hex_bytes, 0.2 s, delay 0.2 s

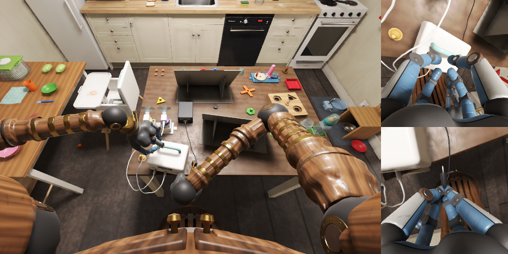R -14 841 189, 3 96 28, 44 24 -87, 0, tips 0 -8 181, 8 0 183, -3 7 182, -12 -2 185. L -166 726 366, 34 93 12, 42 -26 87, 26, tips 0 23 179, 23 0 179, 0 -23 179, -23 0 179. Base. Head 0 57. Camera 937, 0 84 54, 100 0 0

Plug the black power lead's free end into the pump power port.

69F7F389082E85D7EBFFF80082C7DE7AC7FC7C27FF7AE7C88498097B776F7098DD7EC7767CEDD4800800800800800800800800800800800800800800800800800
